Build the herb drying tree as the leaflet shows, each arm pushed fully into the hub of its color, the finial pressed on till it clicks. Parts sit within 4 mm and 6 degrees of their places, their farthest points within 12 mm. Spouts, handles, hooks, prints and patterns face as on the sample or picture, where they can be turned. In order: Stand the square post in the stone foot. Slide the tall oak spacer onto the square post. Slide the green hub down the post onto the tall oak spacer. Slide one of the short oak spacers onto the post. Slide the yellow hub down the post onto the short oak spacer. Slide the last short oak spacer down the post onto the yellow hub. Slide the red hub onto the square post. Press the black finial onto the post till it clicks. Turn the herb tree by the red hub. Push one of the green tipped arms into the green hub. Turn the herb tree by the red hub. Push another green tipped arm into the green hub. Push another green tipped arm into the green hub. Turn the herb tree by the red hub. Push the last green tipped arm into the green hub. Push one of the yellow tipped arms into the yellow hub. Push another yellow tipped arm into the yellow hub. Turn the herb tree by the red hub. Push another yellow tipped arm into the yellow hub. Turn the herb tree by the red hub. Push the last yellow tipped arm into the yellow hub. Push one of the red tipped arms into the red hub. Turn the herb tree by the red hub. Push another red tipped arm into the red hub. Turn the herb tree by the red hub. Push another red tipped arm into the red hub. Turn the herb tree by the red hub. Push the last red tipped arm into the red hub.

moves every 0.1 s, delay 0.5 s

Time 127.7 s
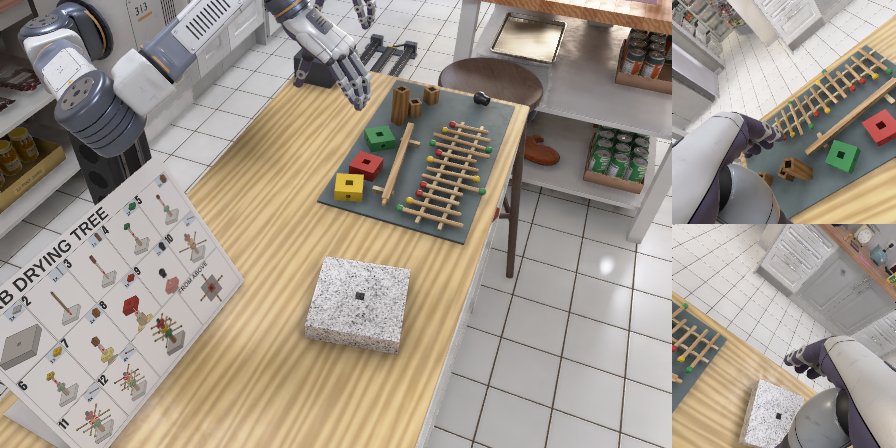C545 R500635465500600500592500461096t515488623i521606624m504606625r487607622l472604602e417626431 L505649557500600500408500539096t515512623i521394624m504394625r487393622l472396602e491628645

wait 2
Li501500500r500511501l500502501
Li502500500m501500500r500542494l502524507
Lm502500500r502564467l506554496
Li502500500r503552448l507562468
Lr502525453l504539454
Lr501504475l501512464
Ll500500483
Lr500500497
Ll501500497
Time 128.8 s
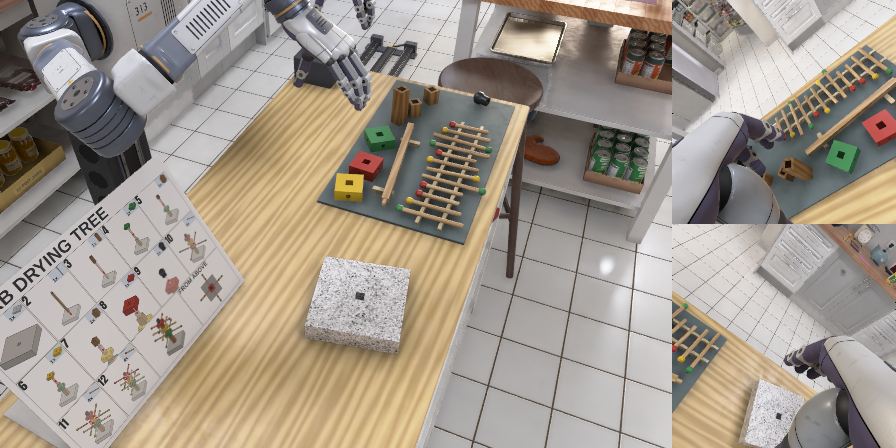C545 R500635465500600500592500461096t515488623i521606624m504606625r487607622l472604602e417626431 L505649557500600500408500539096t515512623i523395624m505394625r488435615l474421609e491628645

R500500501501500500500
R501500503503501499500
R501501505506502499500
R501501507508503498500e498499499
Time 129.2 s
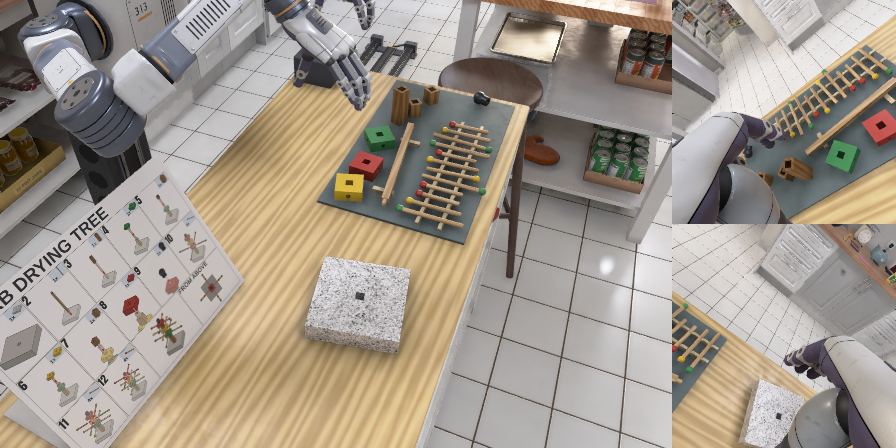C545 R500635465500600500592500461096t515488623i521606624m504606625r487607622l472604602e417626431 L505649557500600500408500539096t515512623i524395624m506394625r490460568l478461563e491628645

R501501509510504498500e496497498
R502500511513505498500e495499497
R502500513515506498500e497501498
R502499515518508498500e497502498
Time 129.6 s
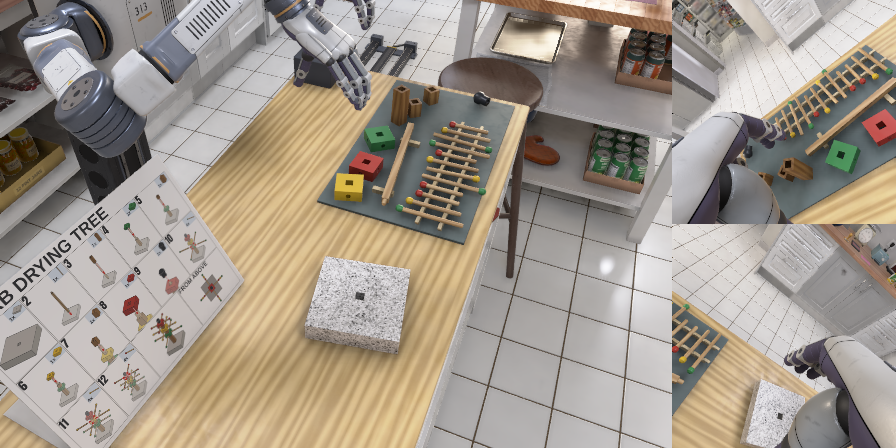C545 R500635465501600503592500460096t515488623i521606624m504606625r487607622l472604602e417626431 L505649557500600500408500539096t515512623i524395624m506394625r490460566l479461560e491628645

R502498516520509499500e495501497
R502496518523510499500e495500497
R502494520526511500500e496503497
R501493521528512501500e494504496
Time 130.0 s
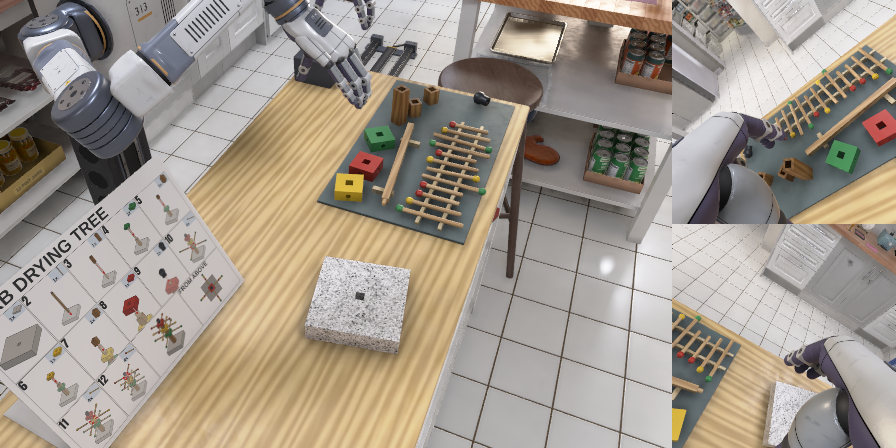C545 R500635469503599515590504456096t515488623i521606624m504606625r487607622l472604602e416626431 L505649557500600500408500539096t515512623i524395624m506394625r490460566l479461560e491628645

R501490521530513502500e493501496
R501488520532514504500e491501495
R500484520535515505500e493502496
R500482519537517508500e493502496
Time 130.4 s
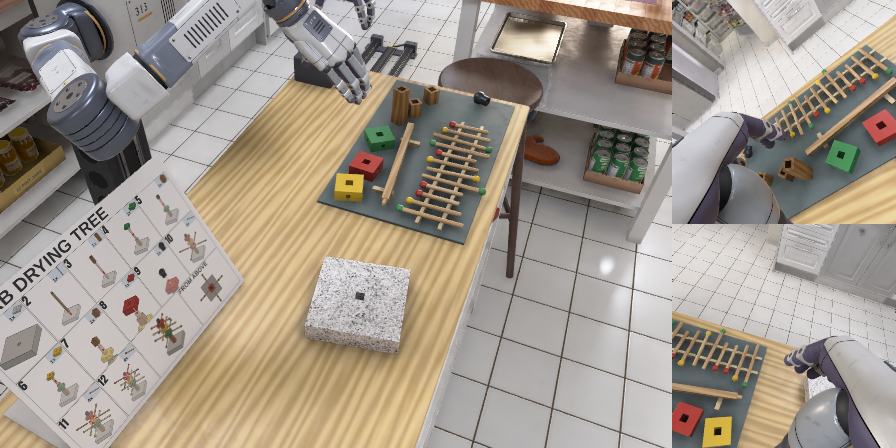C545 R502634478510590543583517447096t515488623i521606624m504606625r487607622l472604602e414626430 L505649557500600500408500539096t515512623i524395624m506394625r490460566l479461560e491628645

R500480517539517510500e491503495
R500477514540517513500e491503495
R500476511542518515500e490502495
R500473507544518518500e490503495
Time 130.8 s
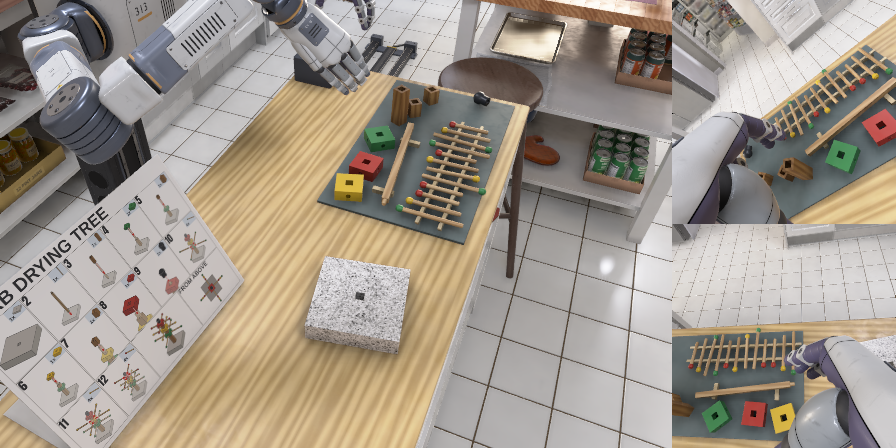C545 R502629487518565574572543445096t515488623i521606624m504606625r487607622l472604602e411627428 L505649557500600500408500539096t515512623i524395624m506394625r490460566l479461560e491628645

R500472504546518521500e490504495
R501471500547516524500e492503496
R501471496549516526500e489503495
R502471492550515528500e488501495
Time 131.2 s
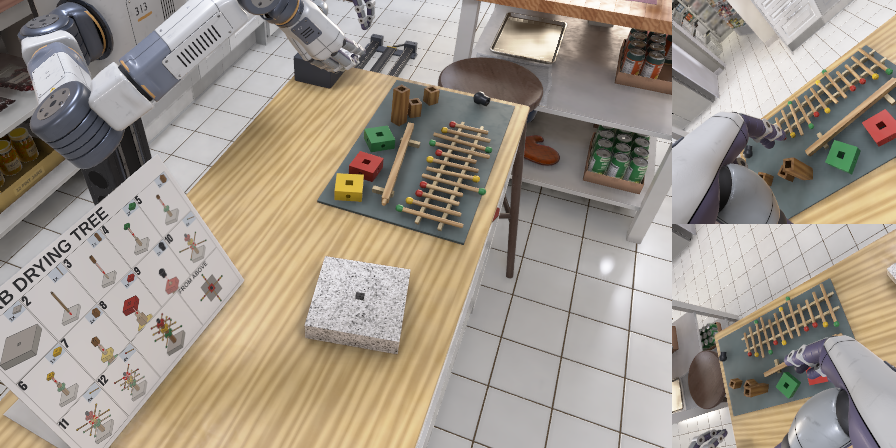C545 R503619495532523592552577463096t515488623i521606624m504606625r487607622l472604602e408627426 L505649557500600500408500539096t515512623i524395624m506394625r490460566l479461560e491628645

R501471488553513531500e488502495
R502472483555511532500e487502495
R502474479558510534500e487503495
R502476473560509535500e485501495
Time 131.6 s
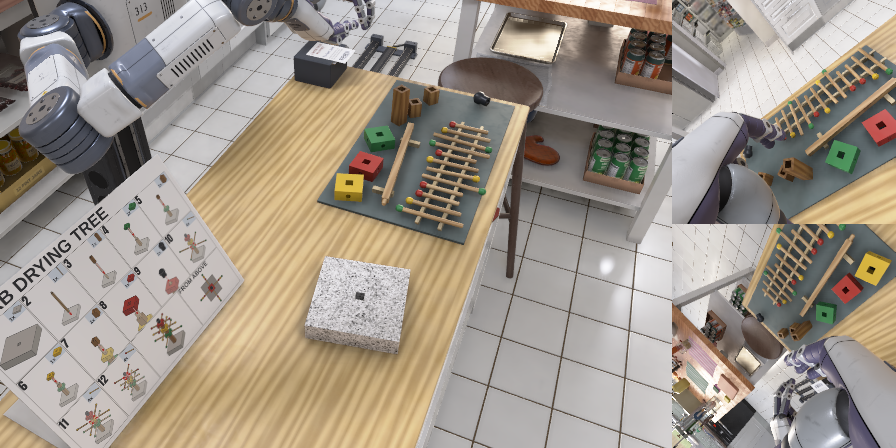C545 R504606495554479582522597511096t515488623i521606624m504606625r487607622l472604602e404628425 L505649557500600500408500539096t515512623i524395624m506394625r490460566l479461560e491628645

R503478467564508536500e481500494
R504485460567507536500e479500494
R505492455567508534500e477500494
R505502449567509533500
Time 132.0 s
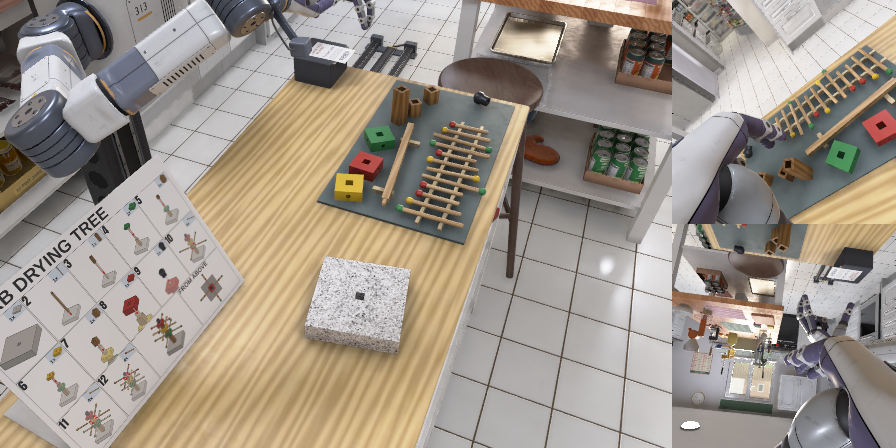C545 R506594489580460545493567574096t515488623i521606624m504606625r487607622l472604602e399629423 L505649557500600500408500539096t515512623i524395624m506394625r490460566l479461560e491628645

R504511447566510532500
R503521445564512530500
R500529446561514528500
R498538447558516527500
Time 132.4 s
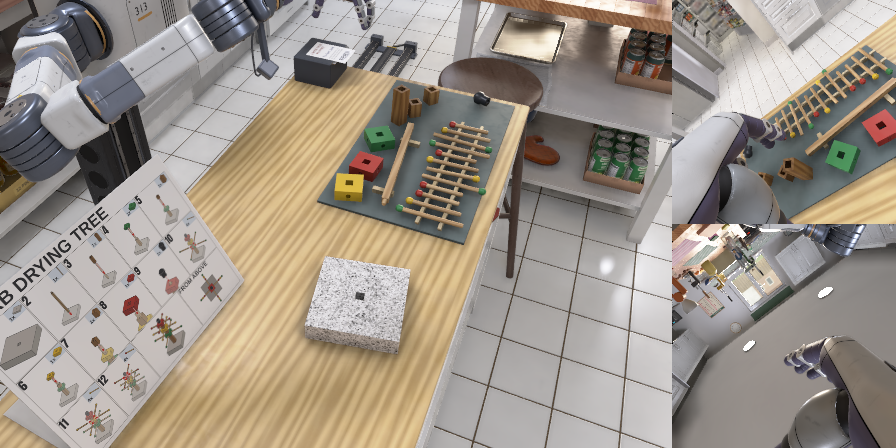C545 R508587474598483507490480598096t515488623i521606624m504606625r487607622l472604602e391628420 L505649557500600500408500539096t515512623i524395624m506394625r490460566l479461560e491628645

R497544450554519526500
R496545456547520525500
R497544462539521525500
R500536471528519524500e509498501
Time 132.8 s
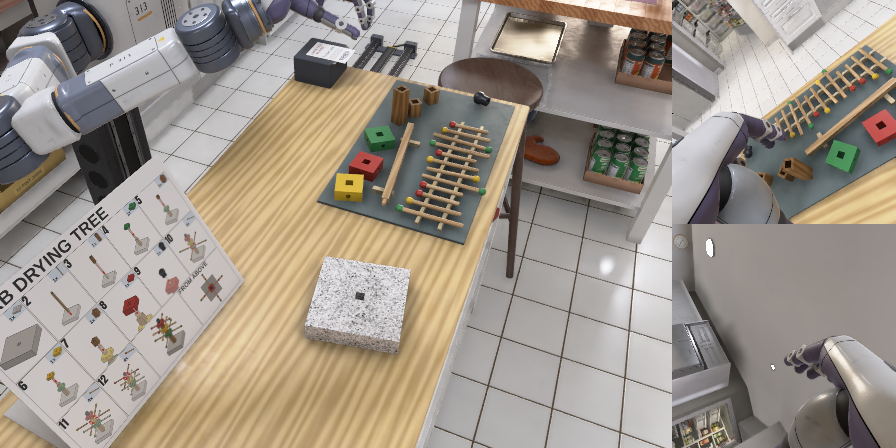C545 R509592455598521496520418554096t515488623i521606624m504606625r487607622l472604602e384628419 L505649557500600500408500539096t515512623i524395624m506394625r490460566l479461560e491628645

R505527481516515524500e522496503
R510518490506510524500e532494505
R513509499499504524500e539490508
R515503507494498523500e543489511
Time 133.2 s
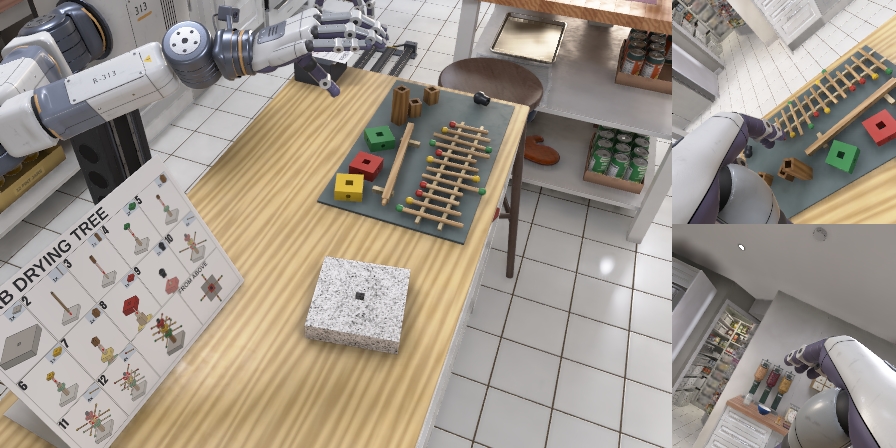C545 R508610435583555503555419479096t515488623i521606624m504606625r487607622l472604602e377627419 L504649557500600500408500539096t515512623i524395624m506394625r490460566l479461560e491628645

R514500513492494522500e542491513
R512499516492491519500e540493514
R510500519494489517500e535495514
R508500520495488516500e533495515
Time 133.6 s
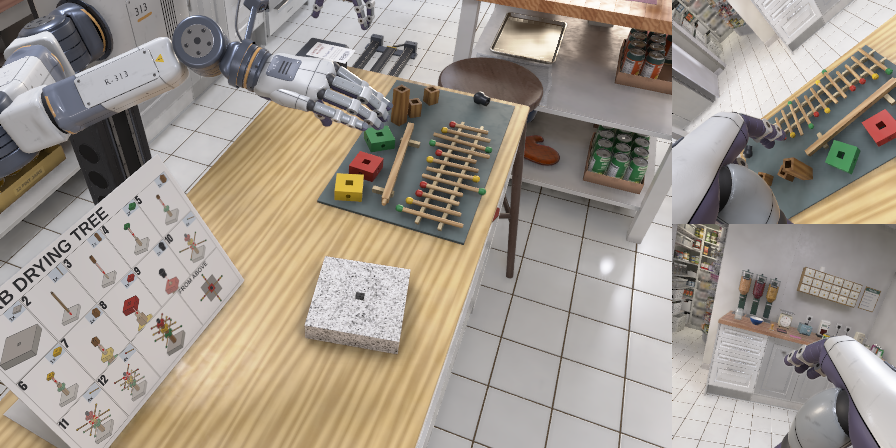C545 R508623426559580505569452446096t515488623i521606624m504606625r487607622l472604602e388625420 L505649557500600500408500539096t515512623i524395624m506394625r490460566l479461560e491628645

R506500521496488515500e529495515
R504501521496487513500e526496514
R503501520497488511500e523498513
R502501518498488510500e519498512
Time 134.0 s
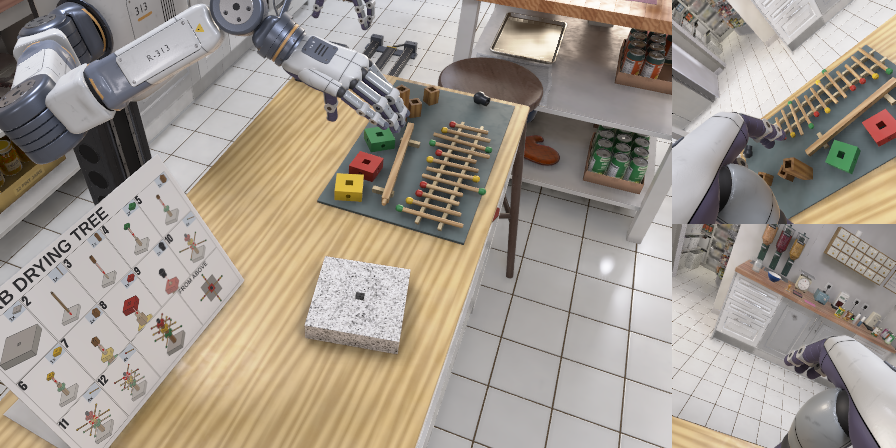C545 R513624431534594501585470457096t515488623i521606624m504606625r487607622l472604602e404622425 L505649557500600500408500539096t515512623i524395624m506394625r490460566l479461560e491628645

R501501516499490509500e516498511
R501501513500491507500e513498509
R500501511500493505500e510500507
R500501508500495504500
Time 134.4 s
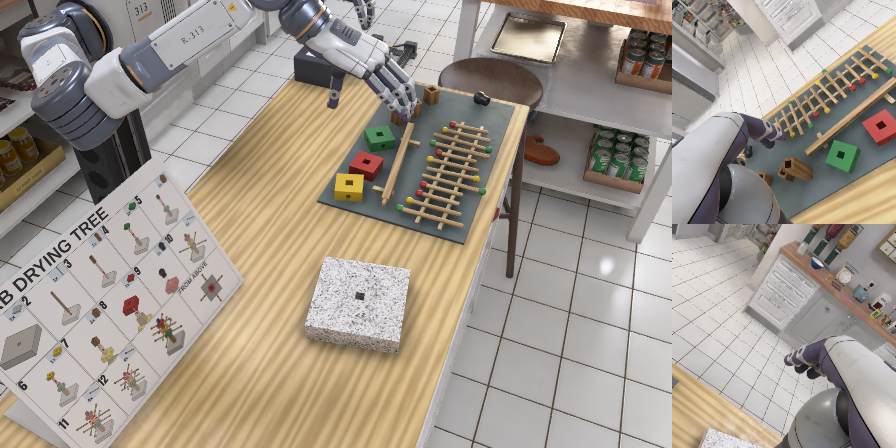C545 R514624440514599500596486474096t515488623i521606624m504606625r487607622l472604602e414620431 L505649557500600500408500539096t515512623i524395624m506394625r490460566l479461560e491628645

R500501506500496503500
hold
hold
hold
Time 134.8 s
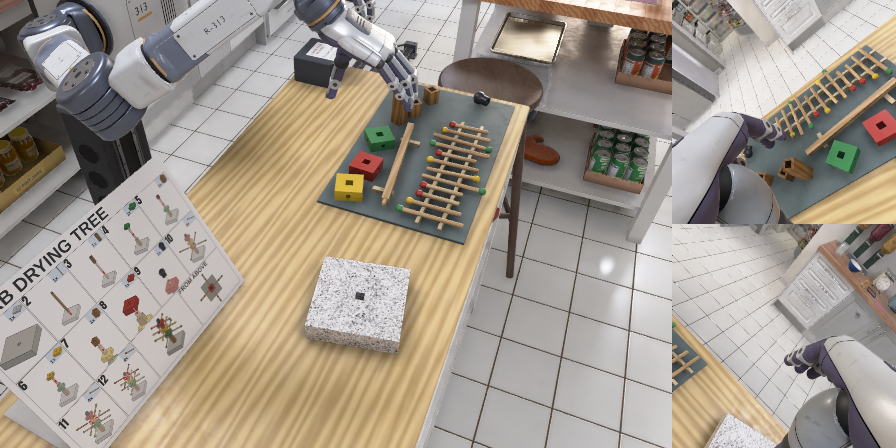C545 R514625446503600500599497487096t515488623i521606624m504606625r487607622l472604602e420620435 L505649557500600500408500539096t515512623i524395624m506394625r490460566l479461560e491628645

L504504500500499500500t500494501i500509501m500507500
L509508501500497500500t500488501i500515501m500512500
L517516503500494500500t500487501i500514501m500512500
L524522504500491500500t500487500i500511500m500512500
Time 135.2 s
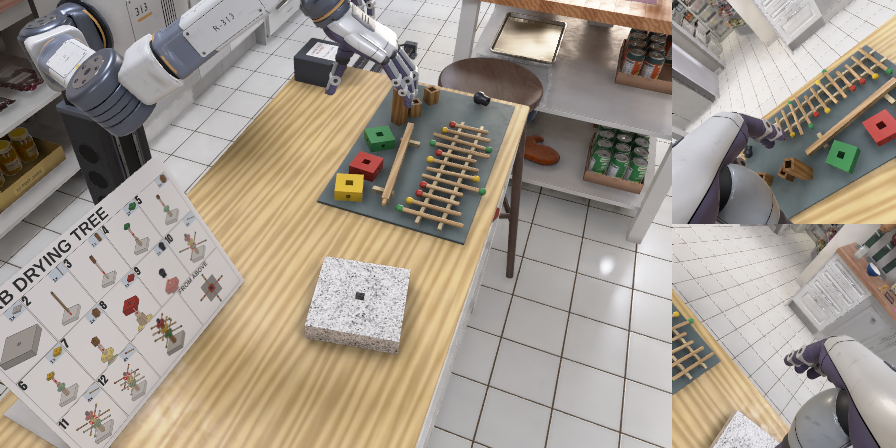C545 R514625448500600500600500492096t515488623i521606624m504606625r487607622l472604602e421619436 L505649557500600500408500539096t515512623i524395624m506394625r490460566l479461560e491628645

L532530504500489500500t500488500i500511500m500512500
L537533504500487499500t500487500i500510500m500512500
L539535505500486499500t500487500i500511500m500512500
L538535504500486499500t500489500i500512500m500512500
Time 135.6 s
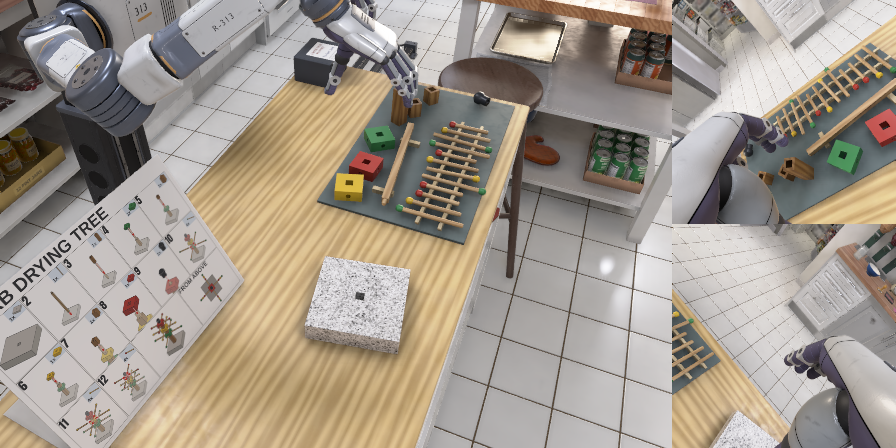C545 R514625448500600500600500492096t515488623i521606624m504606625r487607622l472604602e421619436 L508652557500600500407500536080t515502624i524408626m506404625r490460566l479461560e491629646

L538535505500486500500t500490500i500505500m500511500e503512495
L537535505500487499500t500498500i500505500m500505500e503510494
L535532504500488499500t500498500m500504500
L529527503500490499500t500501500m500501500
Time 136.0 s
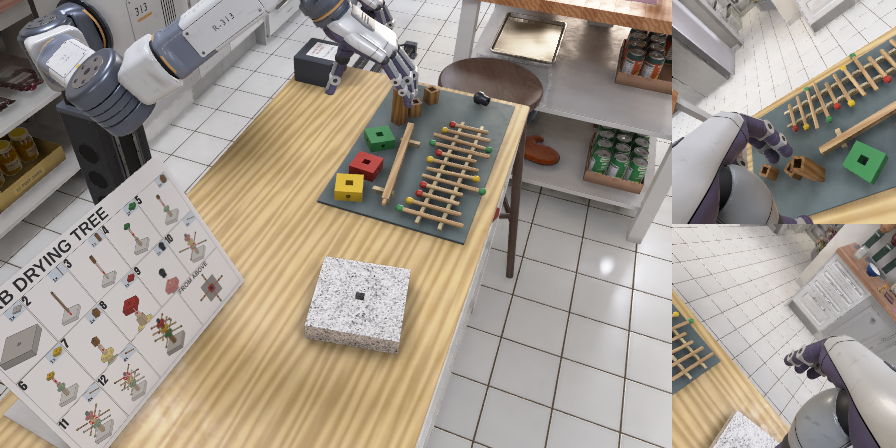C545 R514625448500600500600500492096t515488623i521606624m504606625r487607622l472604602e421619436 L521664559500600500402500519052t515487624i524421626m506419625r490460566l479461560e492635645

L521519503500492499500t500494499i500504499m500504499r500499499l500500499
L514513502500495499500t500497500i500501500m500501500r500499500
L506506501t500495499i500503499m500503499r500500499
L502502500500499500500t500500501i500499500m501499500r500500501
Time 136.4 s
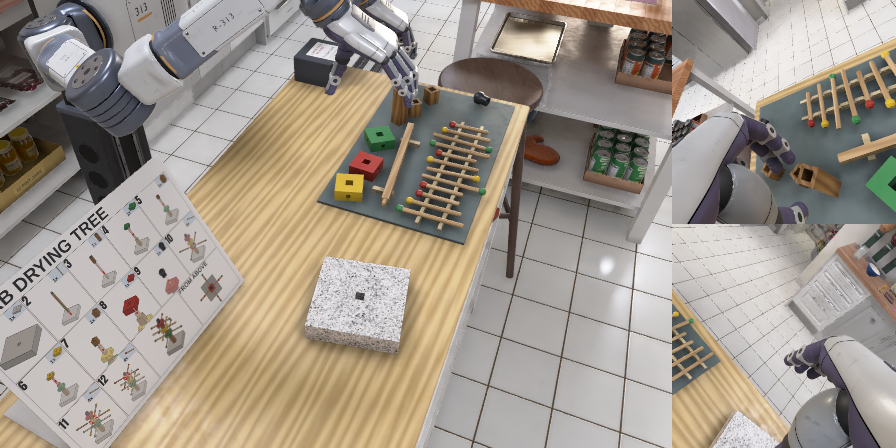C545 R514625448500600500600500492096t515488623i521606624m504606625r487607622l472604602e421619436 L535676561500600500400500504036t515479624i524428626m506428625r490460566l479461560e493639643

L500500500
hold
hold
B500501496
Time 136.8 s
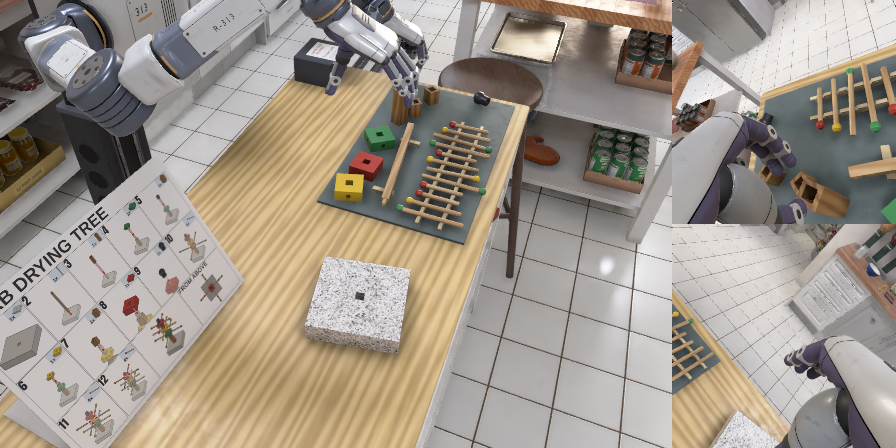C545 R514625448500600500600500492096t515488623i521606624m504606625r487607622l472604602e421619436 L543684562501600500400501494030t515476624i524431625m506431625r490460566l478461559e494643640

B500504484
B500509466
B500513450
B499516438
B498517433
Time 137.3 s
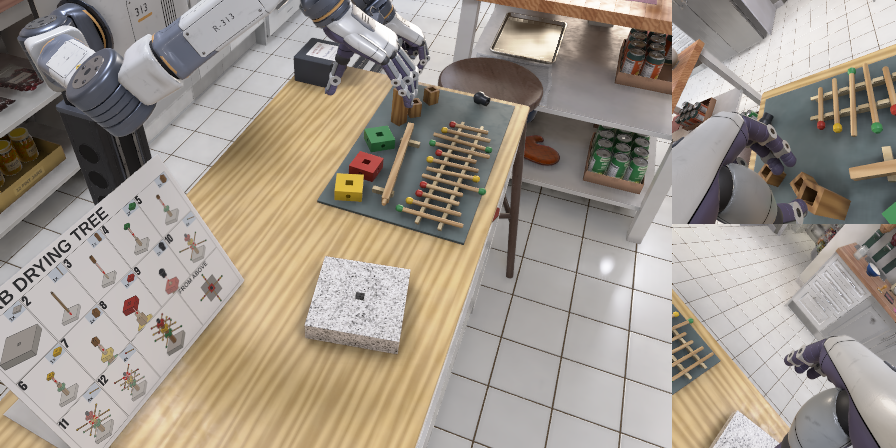C545 R514625447500600500600500492096t515488623i521606624m504606625r487607622l472604602e421619436 L543684562501600500400501493031t515476625i524430625m507430625r490460566l478461559e494643640

B498517432
B497516437
B497513446
R500500501 B498510461
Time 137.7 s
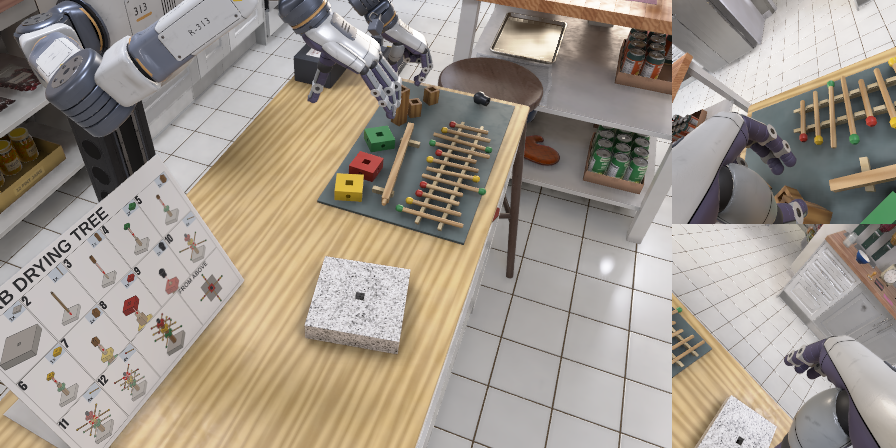C545 R503625437500600500598500481096t515488623i521606624m504606625r487607622l472604602e406620436 L543684548501600500400501504031t515476625i524430625m507430625r490460566l478461559e505643629

B498505479
hold
hold
hold
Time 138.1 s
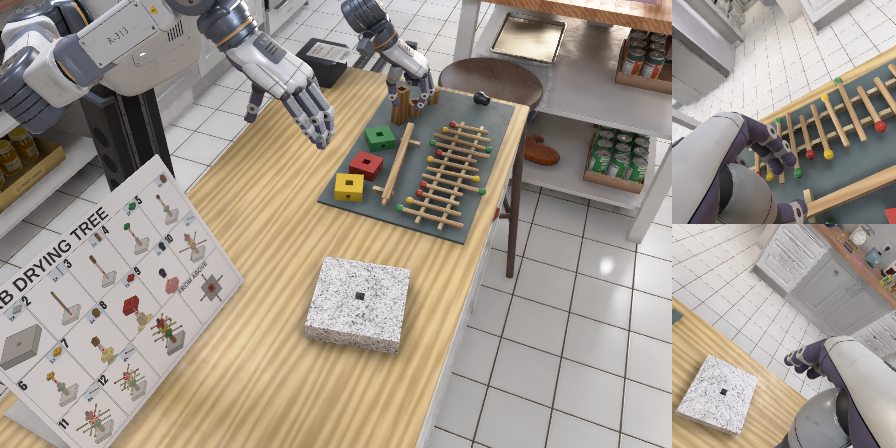C545 R479625423500600500593500463096t515488623i521606624m504606625r487607622l472604602e384620439 L540684523501600500403500523031t515476625i524430625m507430625r490460566l478461559e517643611

hold
hold
hold
L500501500
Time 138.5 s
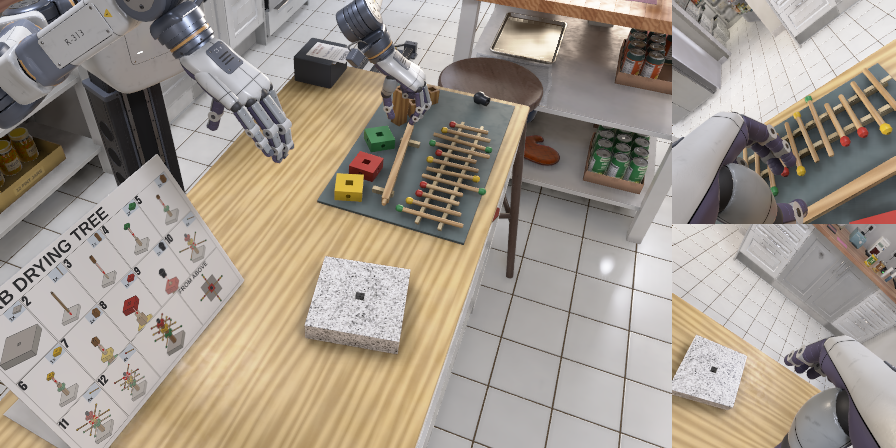C545 R471625420500600500591500458096t515488623i521606624m504606625r487607622l472604602e380620441 L537683517501600500404501528031t515476625i524430625m507430625r490460566l478461559e519643607

L500505500
L500512500
L500523500
L500531500
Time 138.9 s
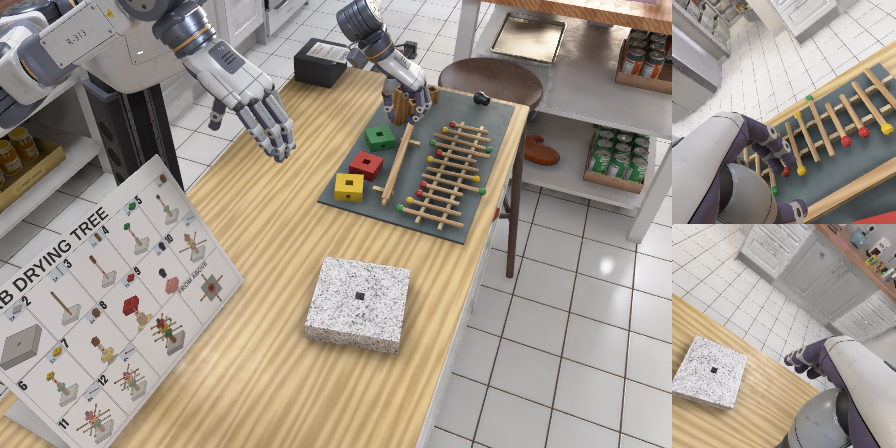C545 R472625420500600500591500458096t515488623i521606624m504606625r487607622l472604602e380620441 L538684517501600500404501528031t515476625i524430625m507430625r490460566l478461559e519643607

L500534500
L500533500
L500525500
L500515500
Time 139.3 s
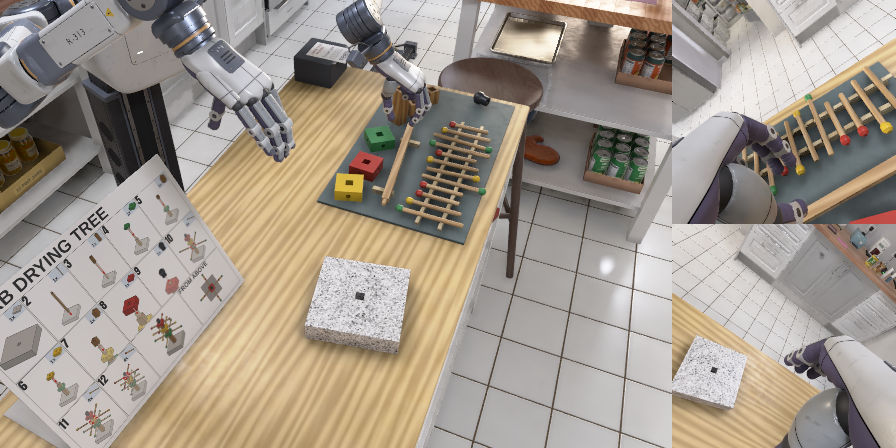C545 R471625420500600500591500458096t515488623i521606624m504606625r487607622l472604602e380620441 L538687517501600500404501528031t515476625i524430625m507430625r490460566l478461559e519645607

L500506500
hold
hold
hold
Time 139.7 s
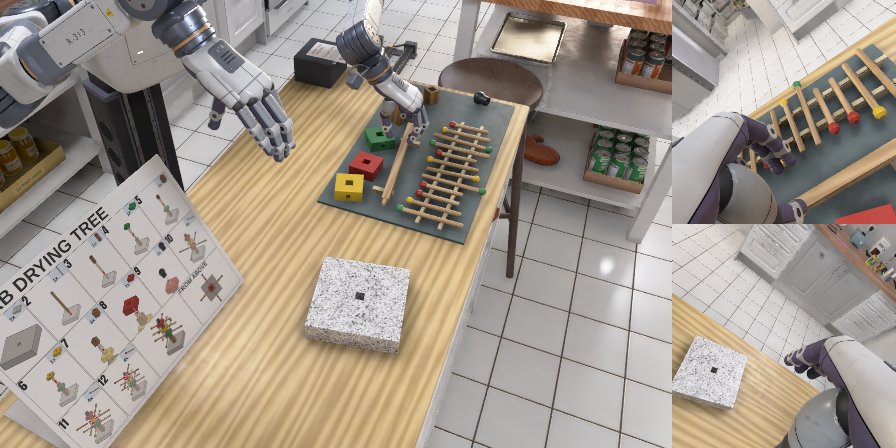C545 R471625420500600500591500458096t515488623i521606624m504606625r487607622l472604602e380620441 L538698517501600500404501528031t515476625i524430625m507430625r490460566l478461559e519649608

L500503499
L500507499
L500514499e500501499
L500518499499499500500
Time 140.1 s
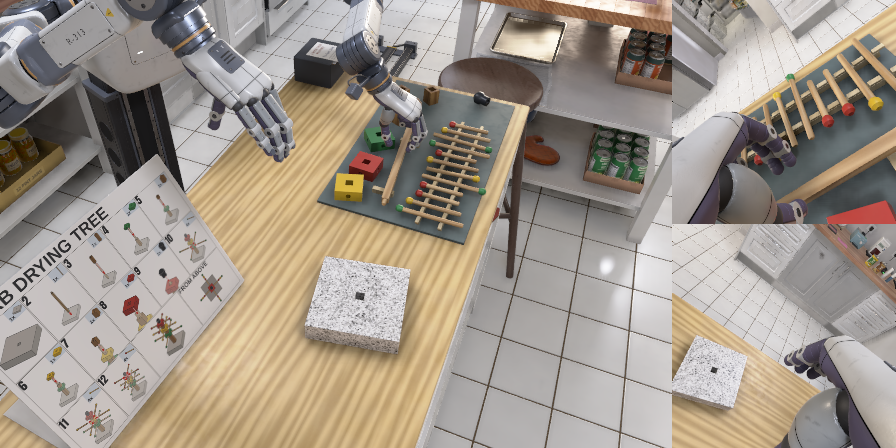C545 R471625420500600500591500458096t515488623i521606624m504606625r487607622l472604602e380620441 L538702517501600500404501528031t515476625i524430625m507430625r490460566l478461559e518651608

L500521498
L500521498t500493499i500504500m500504500
L500517499
L500511500i500504500m500504500
Lt500496500i500504500m500504500
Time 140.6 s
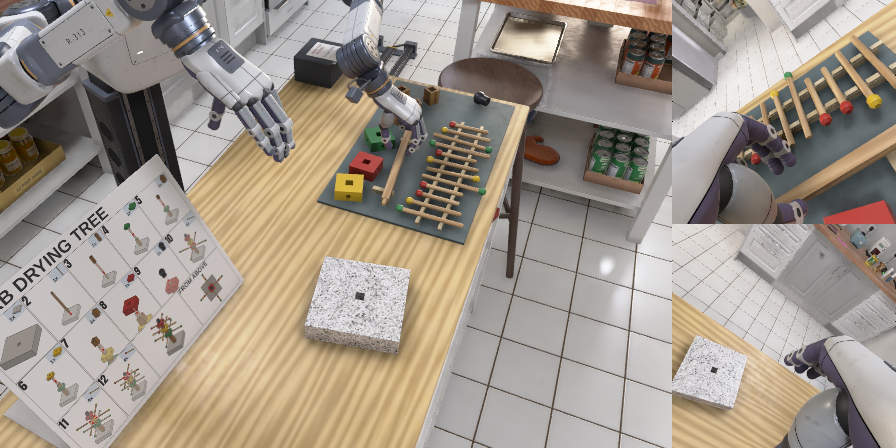C545 R471625420500600500591500458096t515488623i521606624m504606625r487607622l472604602e380620441 L538706517501600500404501528031t515476625i524430625m507430625r490460566l478461559e518652607

Li500504500m500504500
Lt500497500i500505500m500504500
Lt500496500i500505500m500504500
Lt500496500i500505500m500504500
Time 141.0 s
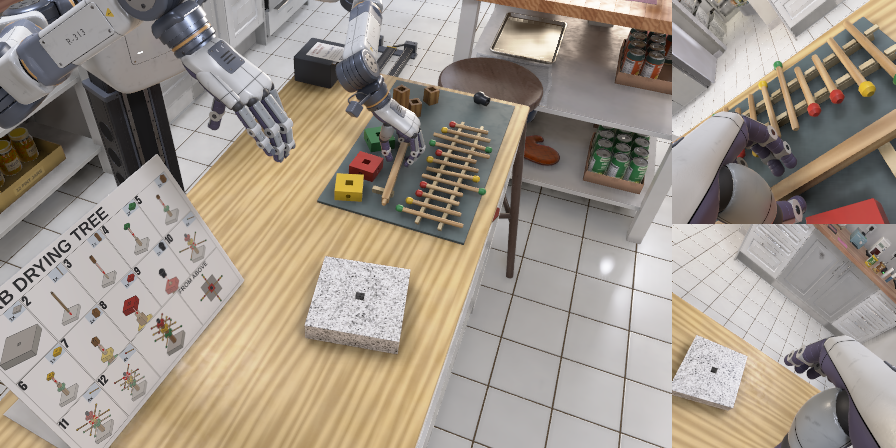C545 R471625420500600500591500458096t515488623i521606624m504606625r487607622l472604602e380620441 L538713516501600499404501527022t515471624i524434625m507433625r490460566l478461559e518655606

L500499500t500501500i499500500m500505500
L500496500t500494498i499503499m499502499r500500499
L500492500t502482494i498508497m499506497r500500497l501500498
L500486499499500500500t503470488i498514495m499510494
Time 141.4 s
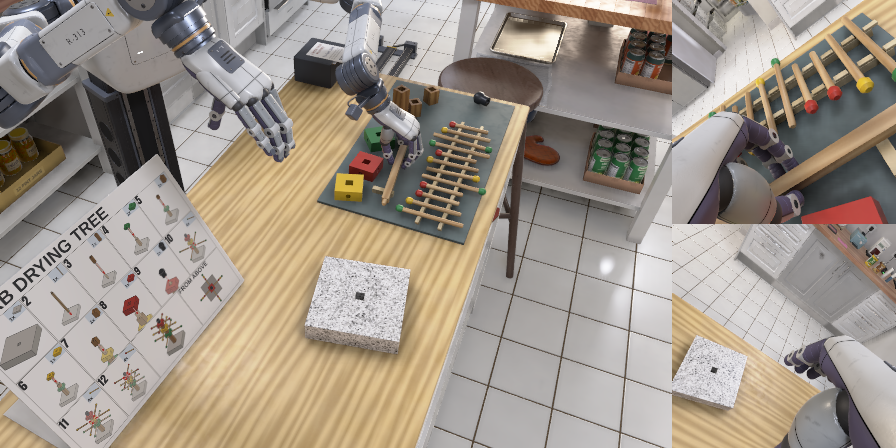C545 R471625420500600500591500458096t515488623i521606624m504606625r487607622l472604602e380620441 L538714516501600499404501527014t515468624i524438625m507438625r490460566l478461559e518655606

L498482494497500501500t504470487i498515494m499513493r500500497l501500497
L497478487494500501500t503471487i498516494m499514493r500500497
L495477478490500503500r500500497l501500498
L493477470486500504500r500500497l500500498
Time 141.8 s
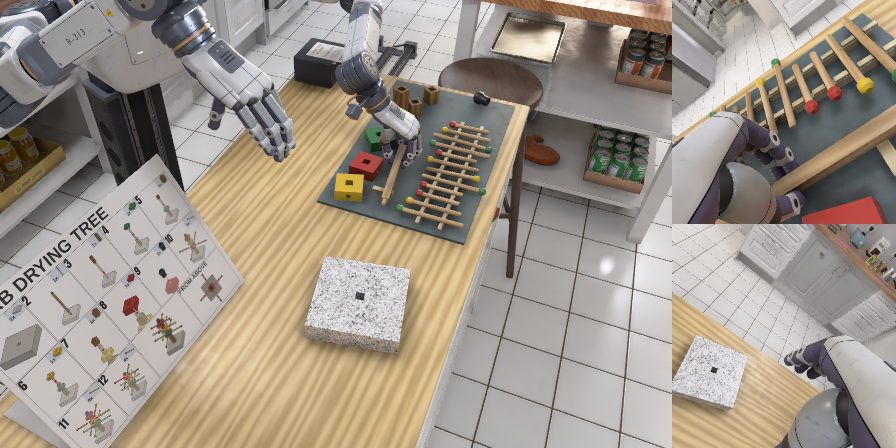C545 R471625420500600500591500458096t515488623i521606624m504606625r487607622l472604602e380620441 L538713516501600499404501527012t515468624i523440625m506440625r490460566l478461559e518654606

L491478463482499504500r500500497l500500498e500501489
L490480460480499505500e500501488
L489480458480499505500r500499497l500499498
L490480458480499505500
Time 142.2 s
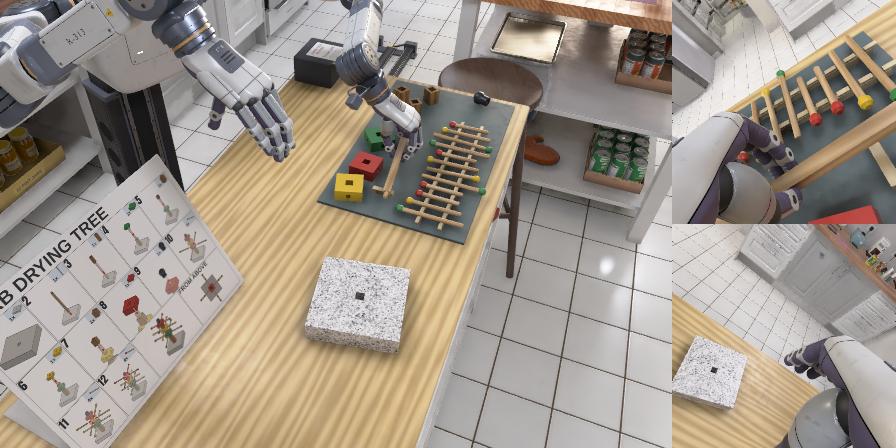C545 R471625420500600500591500458096t515488623i521606624m504606625r487607622l472604602e380620441 L537706512500600494404501527009t515465624i524441625m506440625r490460562l479461556e518653606

L489481458479499505500
L490481458479499505500t504471487r500499498l500499499
L489481458479499505500
L489481457480499505500e495511480
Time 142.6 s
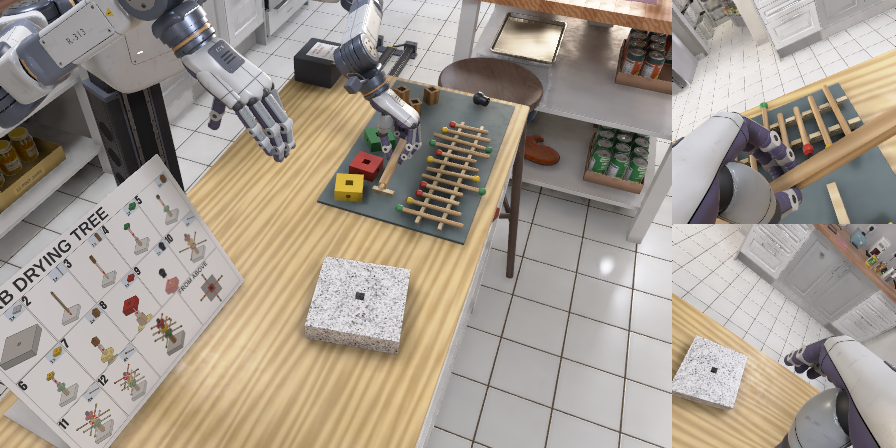C545 R471625420500600500591500458096t515488623i521606624m504606625r487607622l472604602e380620441 L533697497493595470403501526009t515465624i524441625m506440625r490460559l479461554e518654601

L489482458480499505500i496516494r499498499l500499499e494512479
L490481458480499505500e493512477
L490482457479499505500
L490482457479499505500
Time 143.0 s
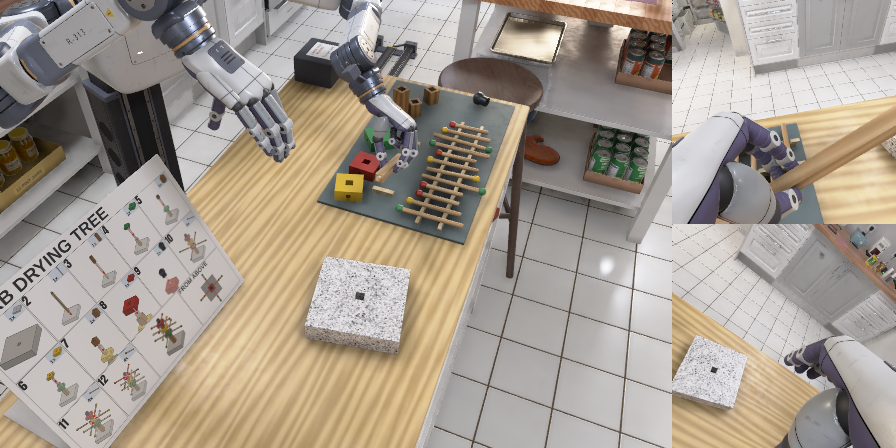C545 R471625420500600500591500458096t515488623i521606624m504606625r487607622l472604602e380620441 L528689479488583445403502524009t515465624i524441625m506440625r490459557l478459552e517658594

L489483457479499505500
L489484457480499505500
L488488456480499504500e478521465
L489490454479499504500
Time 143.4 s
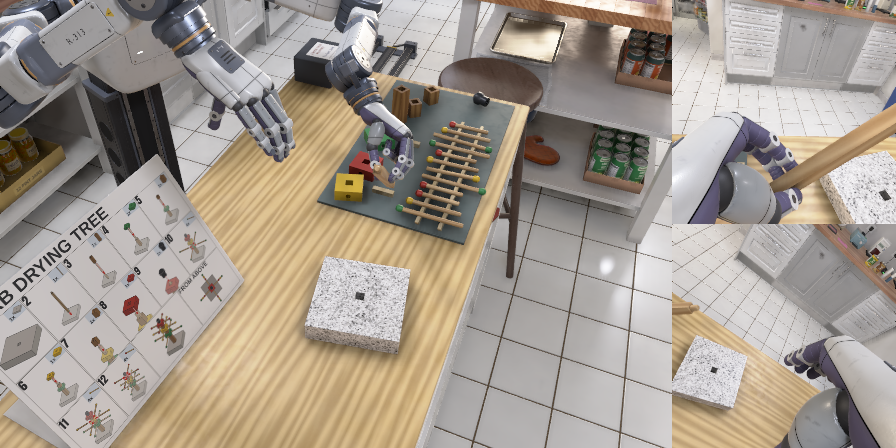C545 R471625420500600500591500458096t515488623i521606624m504606625r487607622l472604602e380620441 L524681462483564425403501523009t515465624i523440626m506440625r490457556l478458551e514663584

L489494454479499505500
L489497454480499505500
L489500459483499504500
L491503467486499503500
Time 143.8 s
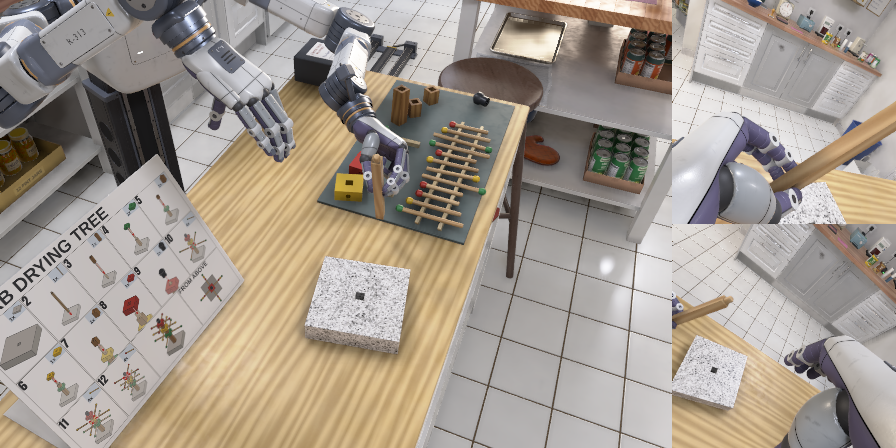C545 R471625420500600500591500458096t515488623i521606624m504606625r487607622l472604602e380620441 L520673444480539410402500522009t515465624i523440626m506440625r490457556l478458551e507671572

L494506478490499503500e468510475
L497507489e482505486
L500505496498499501500e493502495
L500502499499499500500e497501498
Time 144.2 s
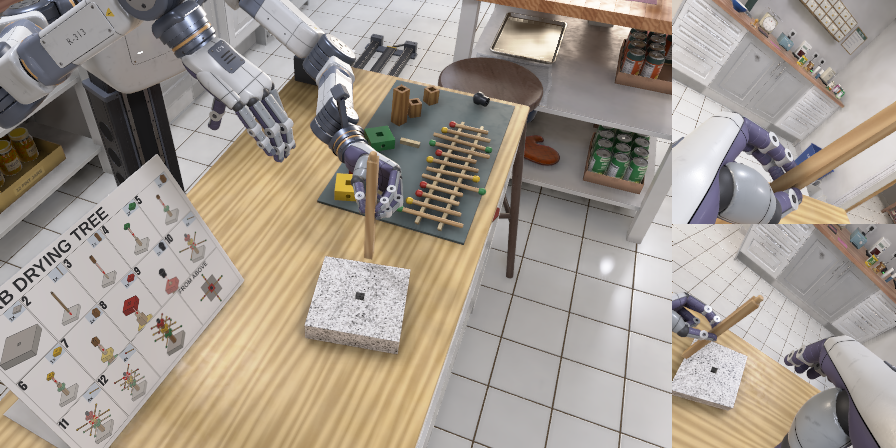C545 R472625420500600500591500458096t515488623i521606624m504606625r487607622l472604602e380620441 L515669425479512403402500521009t515465624i523440626m506440625r490457556l478458551e492681555

hold
hold
hold
L500502501499499500500
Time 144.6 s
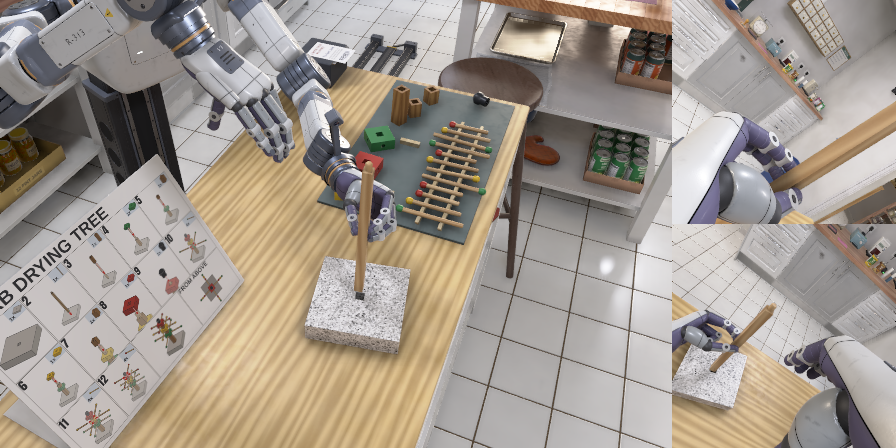C545 R471625420500600500591500458096t515488623i521606624m504606625r487607622l472604602e380620441 L513671417479501402402499521009t515465624i523440626m506440625r490457556l478458551e483683549

L500503501499498499500
L500504501498498499500e494505499
L500503501498498499500e496503500
Lt503472487i498517493m500513494e497503500
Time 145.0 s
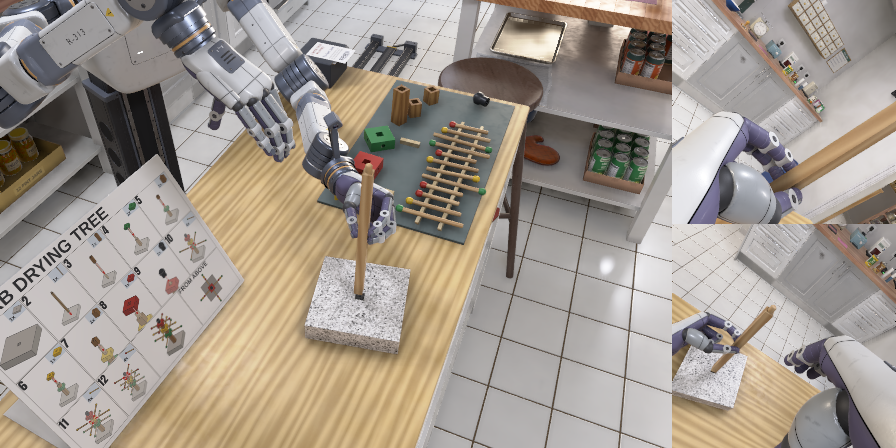C545 R471625420500600500591500458096t515488623i521606624m504606625r487607622l472604602e380620441 L513671417480500402402499520009t515465624i523440626m506440625r490457556l478458551e482683548

hold
hold
hold
hold
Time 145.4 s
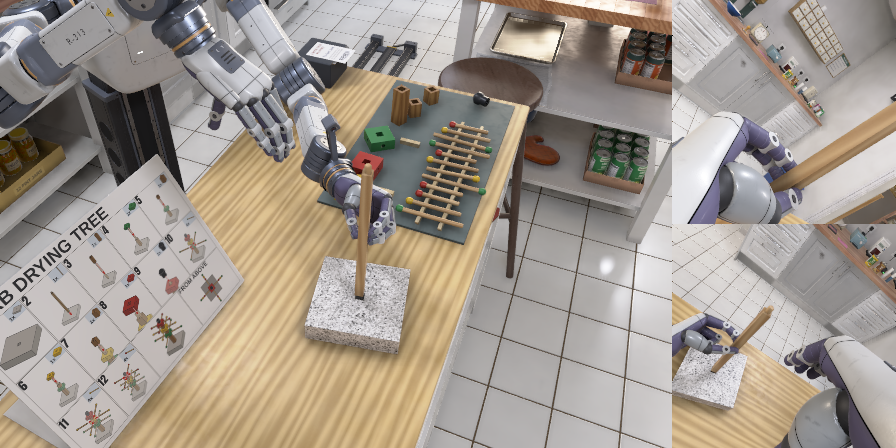C545 R471625420500600500591500458096t515488623i521606624m504606625r487607622l472604602e380619441 L513673417482498402402501518009t515465624i523440626m506440625r490457556l478458551e480685548

L500499500500499501500
L499499500501499502500e507495502
L499500500502499502500
L500500500502500502500
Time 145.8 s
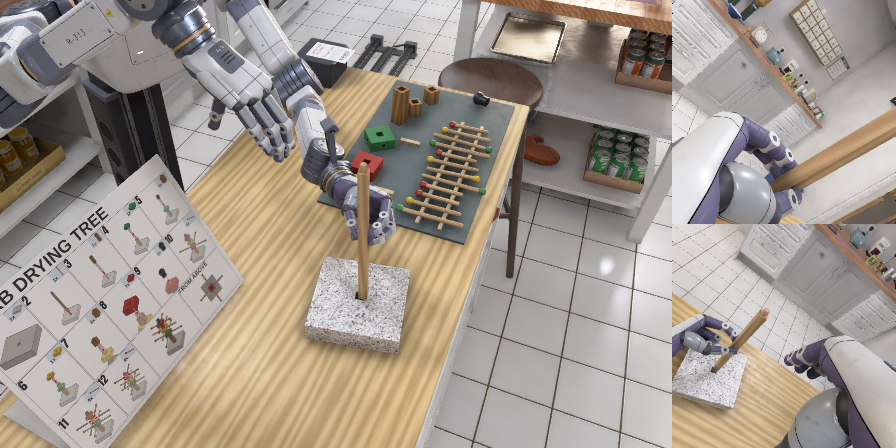C545 R471625420500600500591500458096t515488623i521606624m504606625r487607622l472604602e380620441 L513673417483498402402501517009t515465624i523441625m507440625r490457556l478458551e480686548

hold
hold
hold
hold
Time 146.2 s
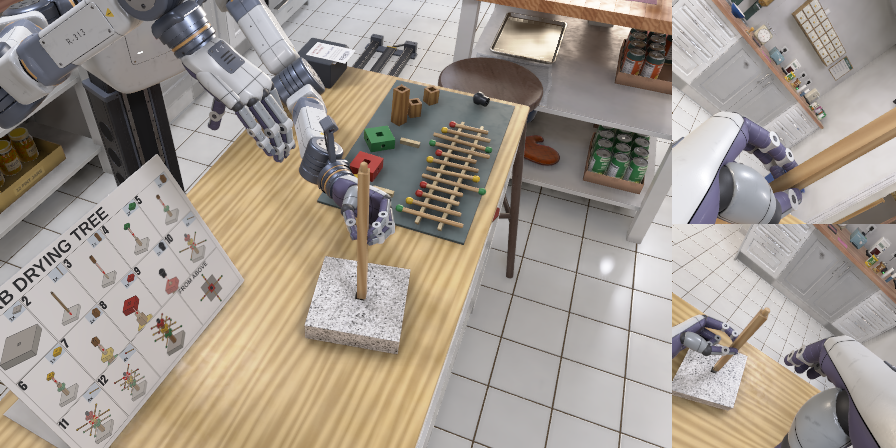C545 R471625420500600500591500458096t515488623i521606624m504606625r487607622l472604602e380620441 L512673417484498401401499516009t515465624i523441625m507440625r490457556l478458551e482684548

L500501501
L499502501
L499504501
L499504500e500500500
L500505500e501499500
L500505500
